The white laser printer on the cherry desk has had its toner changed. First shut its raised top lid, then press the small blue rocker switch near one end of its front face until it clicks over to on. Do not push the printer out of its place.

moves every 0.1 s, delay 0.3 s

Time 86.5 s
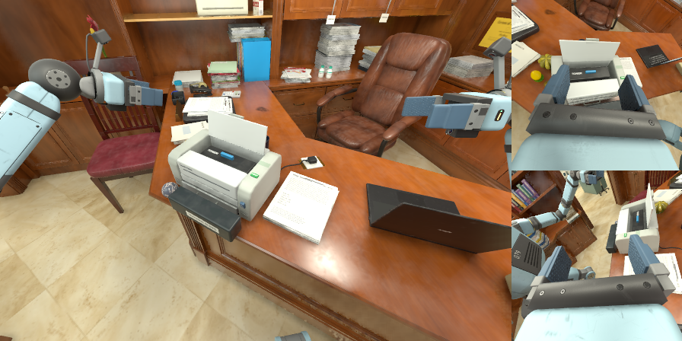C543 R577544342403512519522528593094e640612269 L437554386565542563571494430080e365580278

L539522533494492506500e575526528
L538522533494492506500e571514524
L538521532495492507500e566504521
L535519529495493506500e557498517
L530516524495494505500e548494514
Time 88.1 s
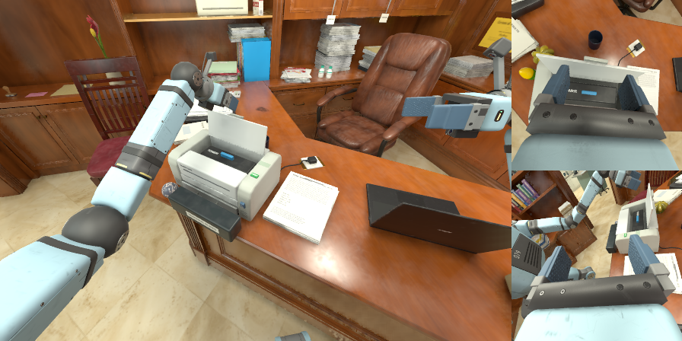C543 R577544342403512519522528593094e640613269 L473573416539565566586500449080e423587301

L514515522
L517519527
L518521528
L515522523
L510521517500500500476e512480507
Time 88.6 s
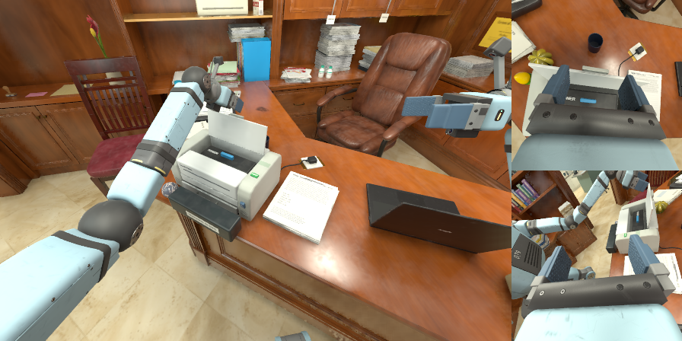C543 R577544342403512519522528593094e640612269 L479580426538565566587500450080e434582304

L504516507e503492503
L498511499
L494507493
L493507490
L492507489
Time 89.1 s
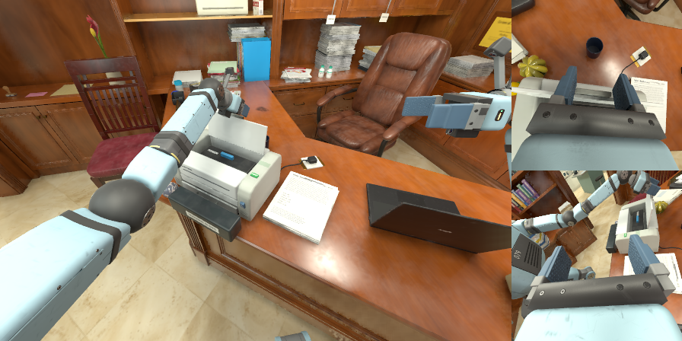C543 R577544342403512519522528594094e640612269 L484588433539564566586500450060e439575307

L492507488
L488508482
L485509476
L483513472
L483517471
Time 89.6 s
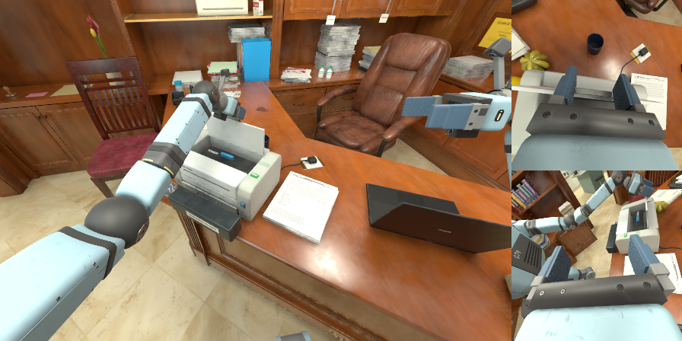C543 R577544342403512519522528594094e640613269 L479588425539564566586500450060e433585303

L483522472e498538474
L484527474e510538472
L486531477e506532473
L489534481e506528475
L492535486e511524477
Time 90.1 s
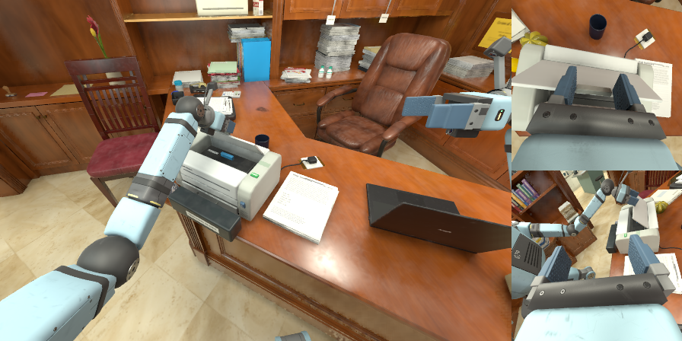C543 R577543342403512519522528594094e640612269 L470596409538565566587500450060e428605290

L494535491
L497529496
L499524499500500500512
L501518501
L501515502
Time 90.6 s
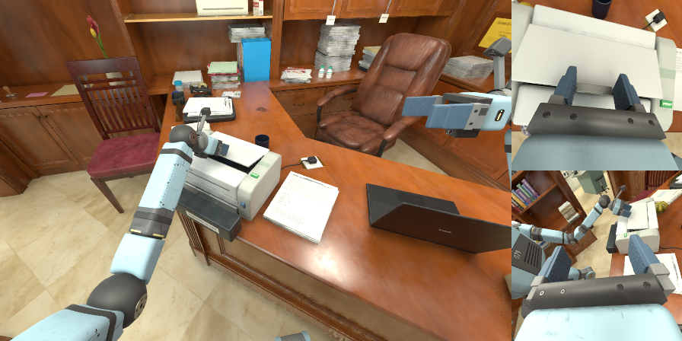C543 R577544342403512519522528594094e640612269 L465612402538565565587499450060e431617279

L500513501
L499515500
L499514501
hold
hold
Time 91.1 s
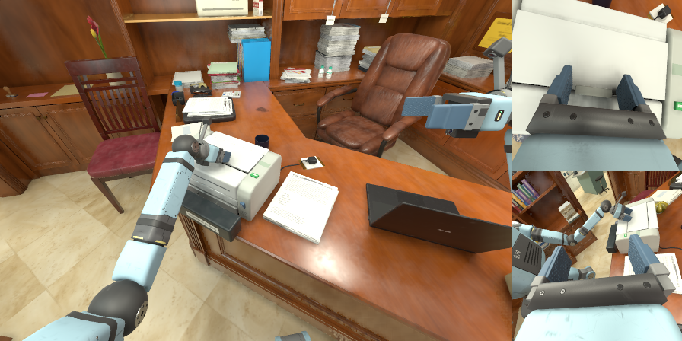C543 R577544342403512519522528594094e640613269 L466617402538564567587500450072e432618278

L499514501
hold
L499510501
L498504500
L498493499
L499483496e496498503
L503480487
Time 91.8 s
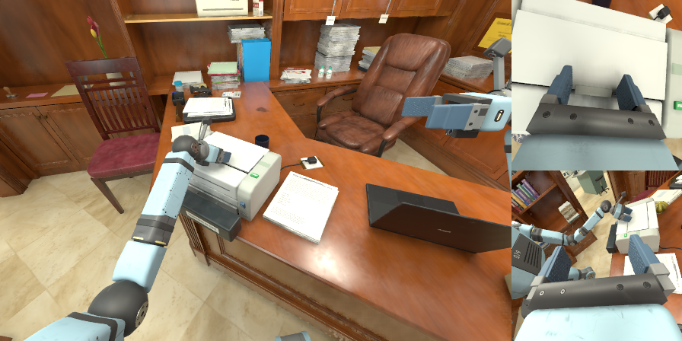C543 R577544342403512519522528594094e640613269 L465617402538564566587500450072e432618277

L506488476499500501460
L510495466499500501460
L513499459499500501460e519521470
L514501454498500501460e523522466
L515500451498500501474e515520466
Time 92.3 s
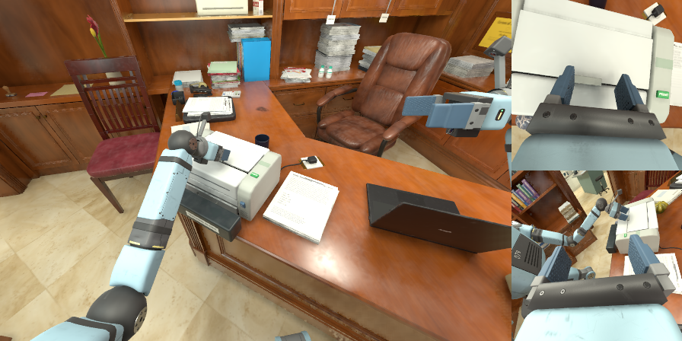C543 R577543342403512519522528593094e640612269 L468610392537566565587500450045e432622272

L515501450e508519466
L514504452498500500500e506517465
L513511455498500501500e502516465
L513518459498500501500e494515466
L510528467e492513467
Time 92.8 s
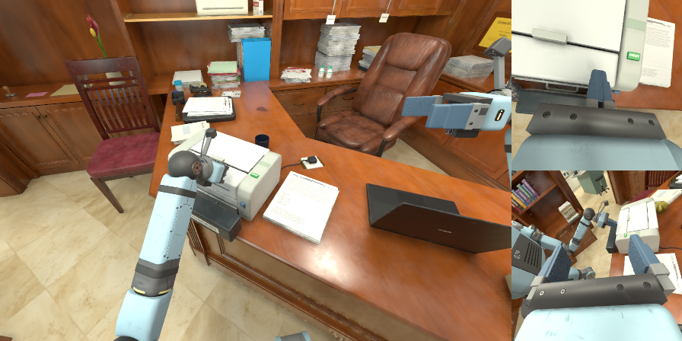C543 R577544342403512519522528593094e640612269 L476611365536568564587500450000e440633253

L507534475499501501500e496511468
L506534482499501501500e492508474
L505530487499500500500e488505481
L503522491e492503487
L501513494499500500500
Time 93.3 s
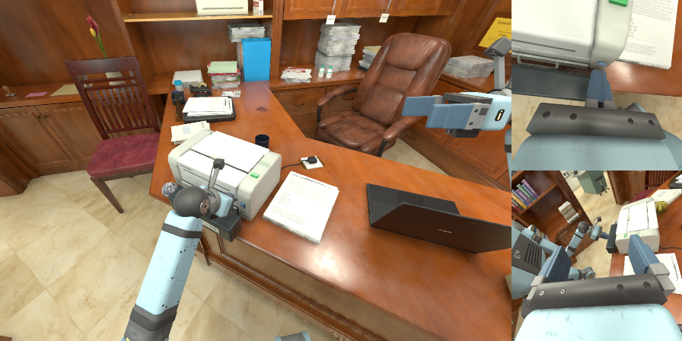C543 R577544342403512519522528593094e640612269 L481625349535570562587500450000e437639236

L501506498
hold
L500500500
hold
L500500500
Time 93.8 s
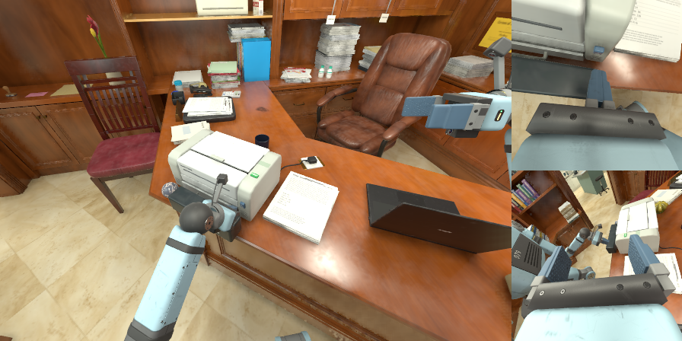C543 R577544342403512519522528593094e640612269 L482632346535571561587500450000e435640232

L501504503
L503507506
L505512510
L508516514500501500500
L508514514
L507508512
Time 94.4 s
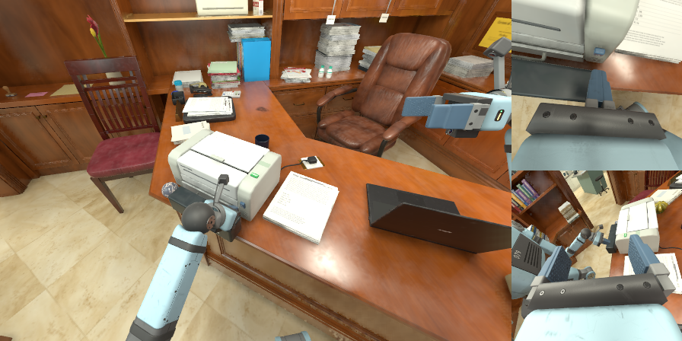C543 R577544342403512519522528593094e640612269 L483635349535571561587500450000e436640233

L505503510e501498508
L505500508e500498508
L505498508
L505499508
hold
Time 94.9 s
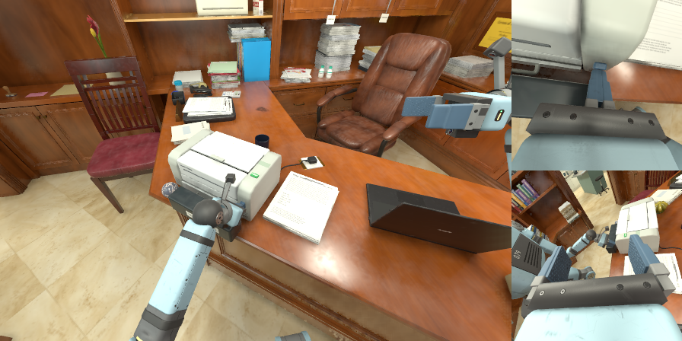C543 R577544342403512519522528594094e640612269 L486639355536571561586500450000e438639238

hold
L504503506500500500500
hold
hold
L502502502
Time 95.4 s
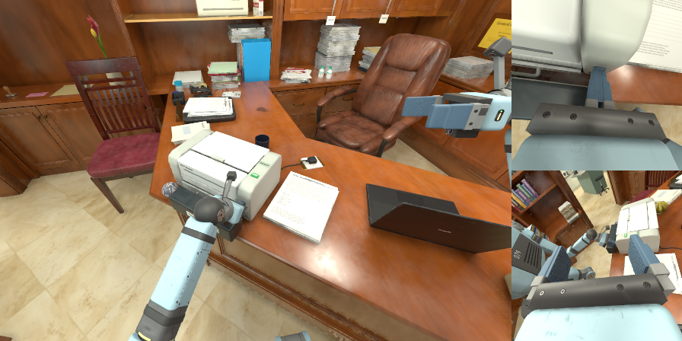C543 R577543342403512519522528594094e641613269 L487638356536571561586500450000e438639239

L500500498
L495496490
L490488482500500500540
L488476478500500500540e491503489
L488468478500500500540e491502493
L489464479500500500540e494501497
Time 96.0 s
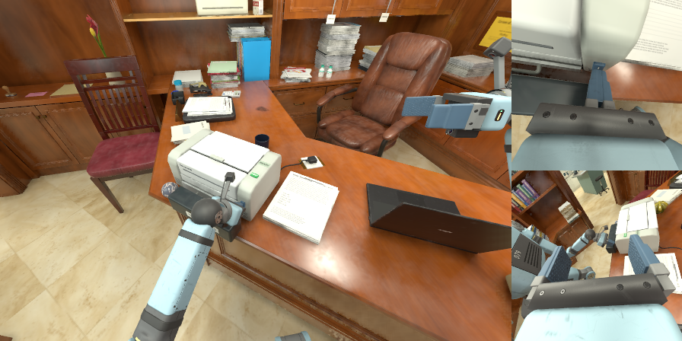C543 R577544342403512519522528593094e640612269 L485635351536571561586500450000e437640235

L490463480500500500540e505501497
L491468483500500500540e509500498
L493475486500500500523e504499500
L496483491
L497490495
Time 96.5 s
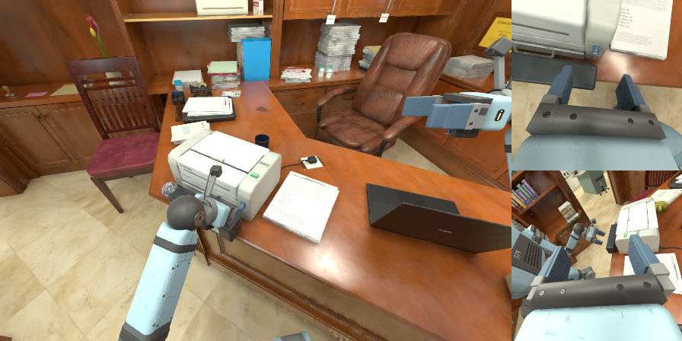C543 R577544342403512519522528594094e640612269 L479617340536570561586500450091e436640233

L499495498
hold
L500500500
hold
hold
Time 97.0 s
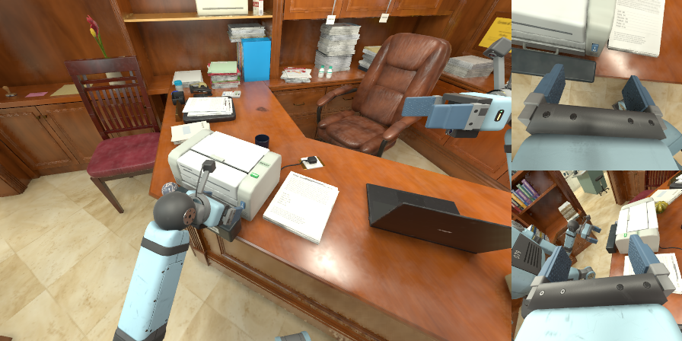C543 R577544342403512519522528593094e640612269 L477612337536570561586500450094e437640233

hold
hold
hold
hold
hold
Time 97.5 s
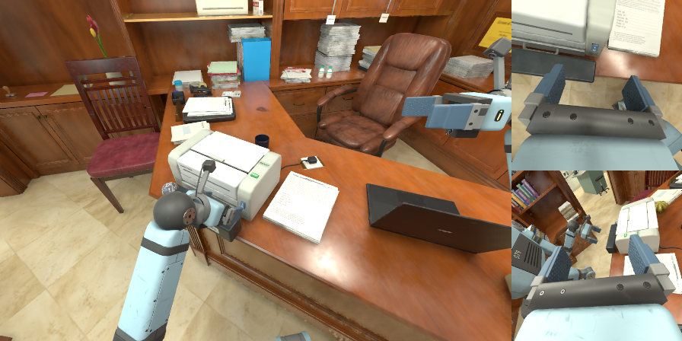C543 R577544342403512519522528593094e640612269 L477612337536570561586500450094e437640233

hold
hold
hold
hold
hold
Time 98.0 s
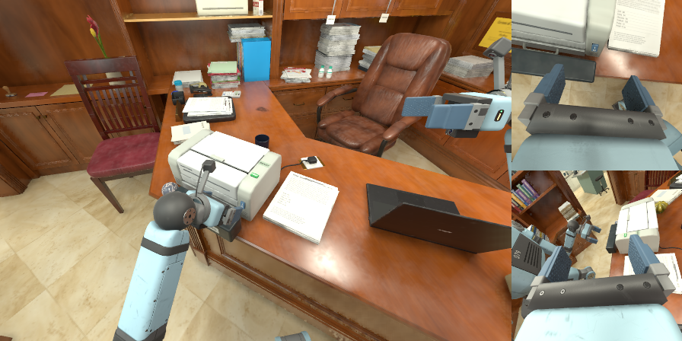C543 R577544342403512519522528593094e640612269 L477612337536570561586500450094e437640233

done
